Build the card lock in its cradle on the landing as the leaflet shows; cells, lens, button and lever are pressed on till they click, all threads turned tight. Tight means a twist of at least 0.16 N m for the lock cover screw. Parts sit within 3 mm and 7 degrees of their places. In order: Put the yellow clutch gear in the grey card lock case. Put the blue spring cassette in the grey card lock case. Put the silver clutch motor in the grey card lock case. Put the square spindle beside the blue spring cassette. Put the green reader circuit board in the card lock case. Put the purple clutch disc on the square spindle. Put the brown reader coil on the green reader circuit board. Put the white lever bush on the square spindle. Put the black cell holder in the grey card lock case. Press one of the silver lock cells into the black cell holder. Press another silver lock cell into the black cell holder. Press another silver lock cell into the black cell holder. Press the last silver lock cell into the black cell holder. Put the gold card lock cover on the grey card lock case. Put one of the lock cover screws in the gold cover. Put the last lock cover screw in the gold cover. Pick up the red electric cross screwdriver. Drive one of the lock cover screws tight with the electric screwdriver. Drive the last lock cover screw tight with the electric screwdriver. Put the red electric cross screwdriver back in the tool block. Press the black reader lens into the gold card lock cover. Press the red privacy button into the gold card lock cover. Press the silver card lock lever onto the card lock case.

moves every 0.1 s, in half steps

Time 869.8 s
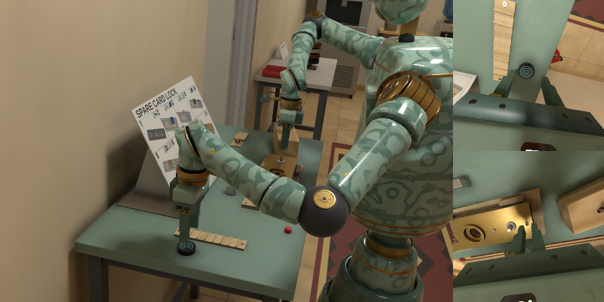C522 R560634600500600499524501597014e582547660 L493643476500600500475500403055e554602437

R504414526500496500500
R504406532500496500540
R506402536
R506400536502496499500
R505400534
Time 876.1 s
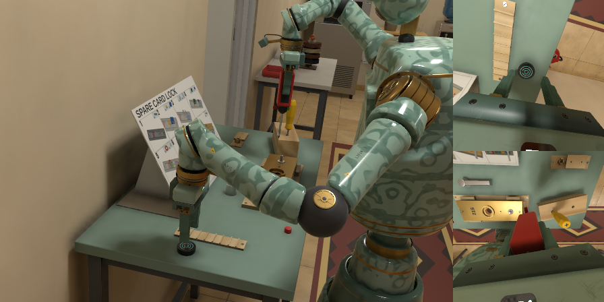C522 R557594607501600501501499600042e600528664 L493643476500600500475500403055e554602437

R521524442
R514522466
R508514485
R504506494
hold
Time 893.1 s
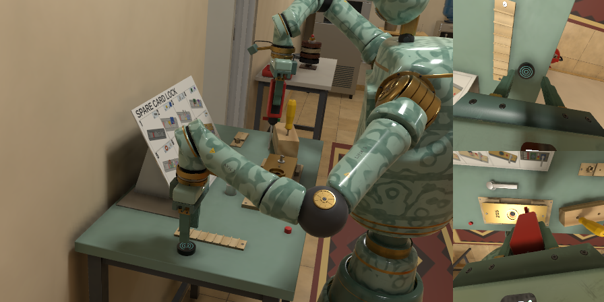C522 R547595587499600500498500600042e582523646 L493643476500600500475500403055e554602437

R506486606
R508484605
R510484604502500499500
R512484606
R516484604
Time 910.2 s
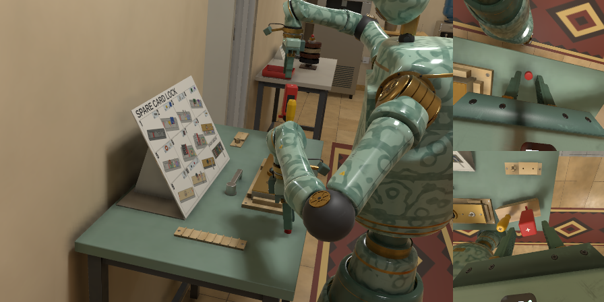C522 R563590656500600500500500600054e630548679 L554651504515599496475500403030e557604435

L502520499500500500500
hold
L500502500
hold
L500500500500500500479
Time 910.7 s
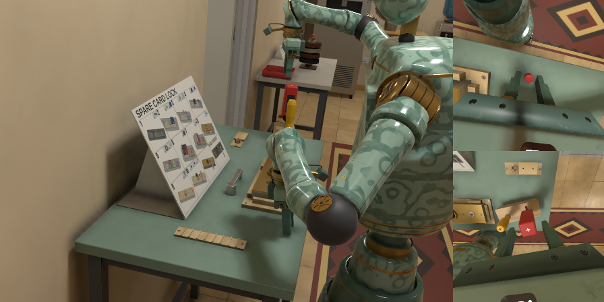C522 R563590656500600500500500600054e630548679 L554653504515599496475500403030e558605435

hold
hold
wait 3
L501492502500498500500
L503482508500496500500
L501470521500490500500
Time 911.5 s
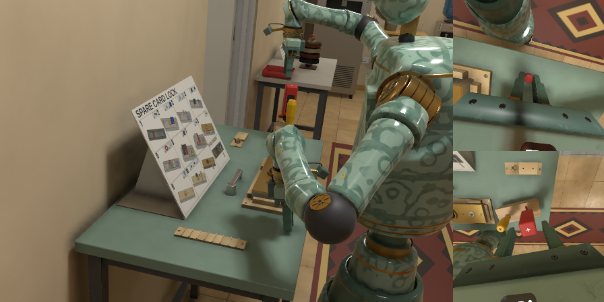C522 R563590656500600500500500600054e630548679 L554652505515599496476500403017e557604436

L502458537500482500500
L503448554499474498500
L503444565499468498500
L500446570500464500500
L503452571502462499500
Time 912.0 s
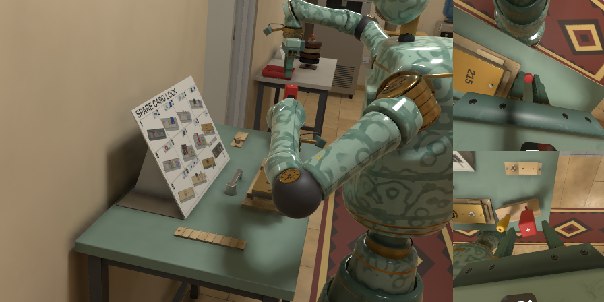C522 R563590656500600500500500600054e630548679 L554638520516599499502499400017e542599449

L503464571502464499500e459486566
L503476571500464500500e466494568
L501488571500464500500
L501496571502464499500
L501498571502464499500
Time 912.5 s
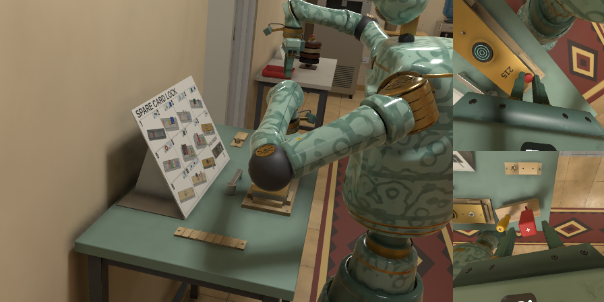C522 R563590656500600500500500600054e630548679 L554632540515599505536499407017e532596468

L503500571500464500500
L502502569501464502500e493504561
L500502570503464501500e499508559
L500506570502464499500e501506559
L501508571502464499500e503504560
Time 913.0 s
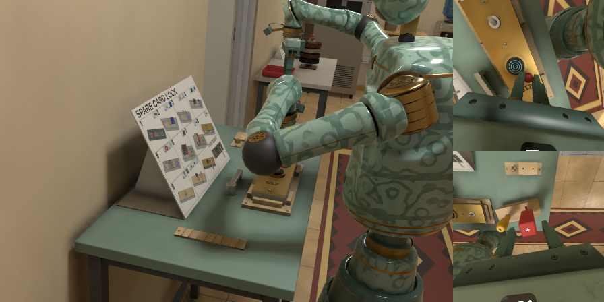C522 R563590656500600500500500600054e630548679 L555633560513599509566499425017e530596486

L500510570501464502500e507506559
L501512567501464502500
L500516557502470499500
L500518544502478499500
L500518525503486501500
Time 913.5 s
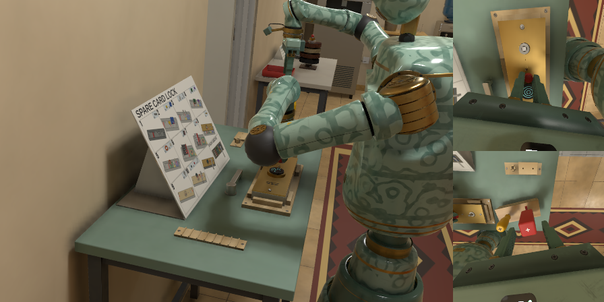C522 R563590656500600500500500600054e630547679 L555637577510599513585498447017e532597500

L499514511
L501508504500498500500
hold
hold
hold
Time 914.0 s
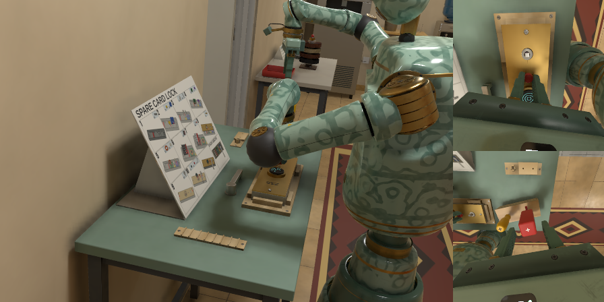C522 R563590656500600500500500600054e630547679 L555639578509599513587499450017e533599502

hold
L500502500
L500504500
L500506500
L500506500
L500504500
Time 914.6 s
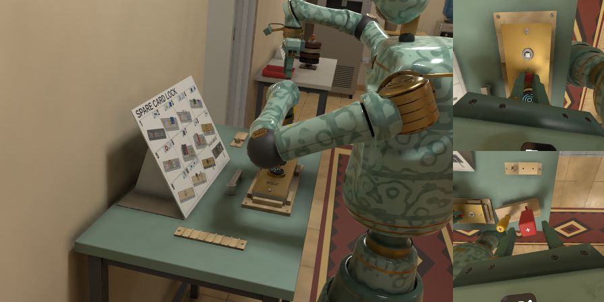C522 R563590656500600500500500600054e631547679 L555640579509599513587499450017e534599501

hold
L501502497
L501502497
L502502499
L503502501
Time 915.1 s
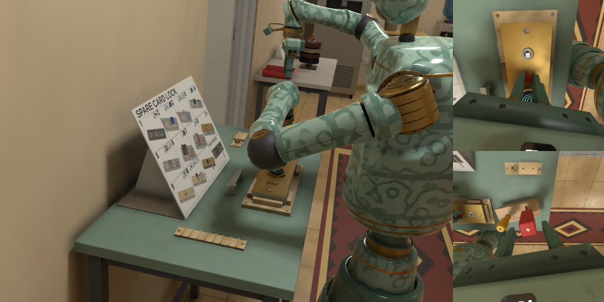C522 R563590656500600500500500600054e631547679 L555641578509599513587499450017e534600501

L500506500
L499506498
L499504498
hold
R500500500
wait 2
L500506500
L500508500
L499512498
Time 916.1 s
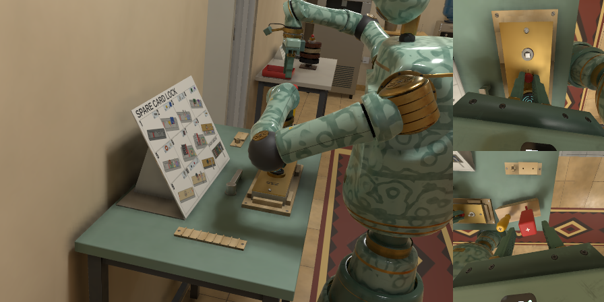C522 R563590656500600500500500600054e630548679 L555642579509599514587499450017e534601501

L499516498
L499520498
L499522498
L499526498
L499526498
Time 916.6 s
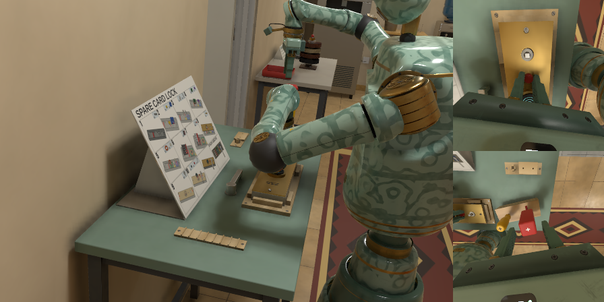C522 R563590656500600500500500600054e630548679 L555643579509599514587500450018e535602501

L499524498
hold
hold
L499510498
L499500498
L499498498
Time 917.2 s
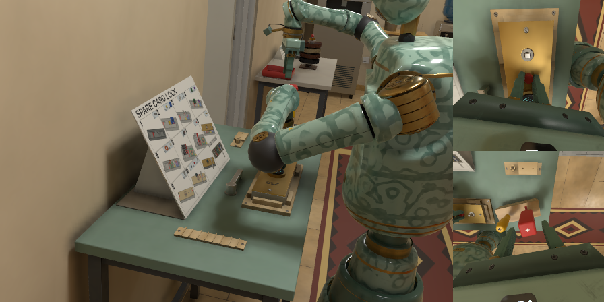C522 R563591656500600500500500600054e631548679 L555643579509599513587499450017e534601501

hold
hold
hold
L499496498e503504501
hold
hold
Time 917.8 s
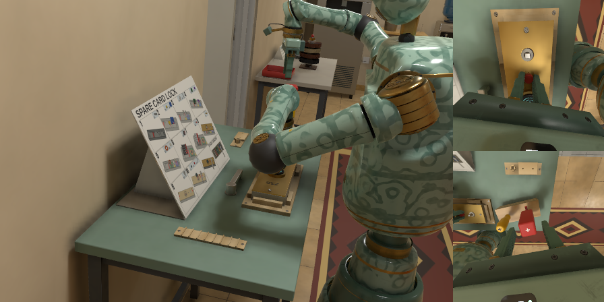C522 R563590656500600500500500600054e630548679 L555643579509599514587499450017e535602501

L502500499
hold
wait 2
L499498498500500500510
L499498498500500500506
hold
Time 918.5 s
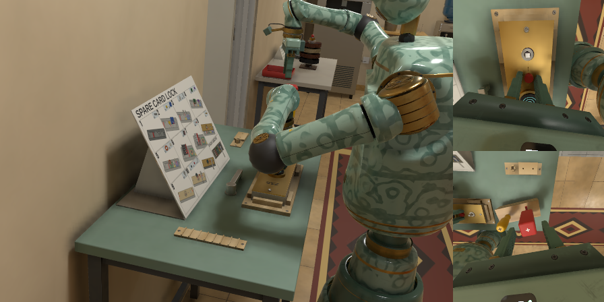C522 R563590656500600500500500600054e630548679 L555643578508599514587500450023e535602501

L502494499
L500486500
L492478494500498500500
L482470485498496501517
L463474470496492501500
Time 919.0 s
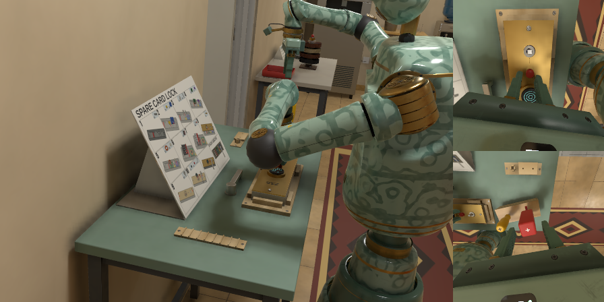C522 R563590656500600500500500600054e631548679 L553639577508599513587499451039e533598500

L441482456493486504500
L429492444491484505500
L420498436491482505500e488486445
L415504434491482503500e494492445
L417510435489482504500e496490451
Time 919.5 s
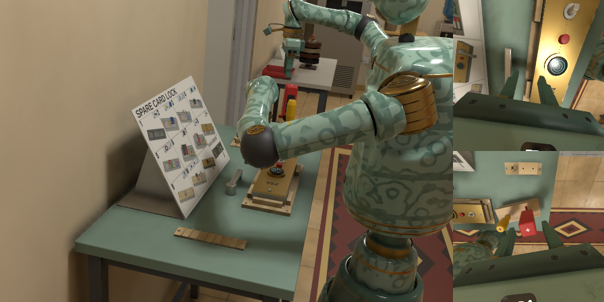C522 R563590656500600500500500600054e631548679 L532637562503600506594499466040e529593486

L429516444491484503500e500496462
L442524454492488503500
L463522470495492504500
L482516485497496503500
L494510494
